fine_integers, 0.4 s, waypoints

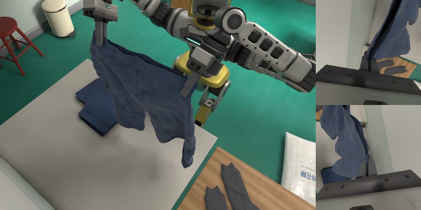R 472 -149 548, 59 40 -70, 76 1 64, 3. L 470 171 546, 65 -7 -76, -76 -1 -65, 3. Base. Camera 835 340 1052, -46 -33 -82, -60 80 2
47241,-14930,54774,17694,20682,10933,321,46977,17115,54642,-18189,18523,-7482,326,0,0,0

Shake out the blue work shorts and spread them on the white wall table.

51528,-14999,59582,17723,20699,10901,0,51246,17141,59462,-18191,18572,-7451,0,2,3,3
